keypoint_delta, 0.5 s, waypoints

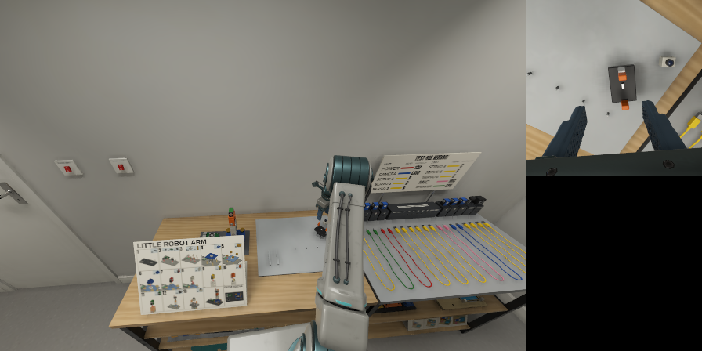R 310 684 630, 0 100 -1, 77 1 64, 59. Base. Camera 858, 0 57 82, 100 0 0

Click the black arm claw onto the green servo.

R517600501501500500499499503 B500500500
